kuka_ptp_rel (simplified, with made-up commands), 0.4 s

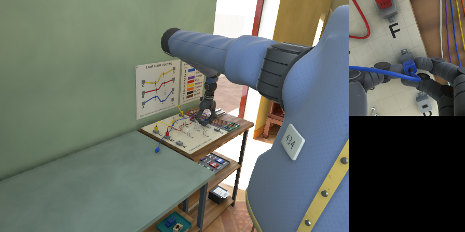R joints 96 62 112 77 60 2 -69, 51 -1095 37, 1 -13 -99, -95 -30 3, 1, tips 0 -13 159, 15 19 161, -15 1 158. Torso joints 742. Base. Camera 399 287 684, -10 -91 -40, -100 9 5

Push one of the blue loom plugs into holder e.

GRIP(0.0)
SET_thumb({thumb_x 0.0, thumb_y 5.5, thumb_z -3.6})
SET_index({index_x 0.0, index_y -5.4, index_z -3.0})
SET_middle({middle_x 0.0, middle_y -5.2, middle_z -2.7})
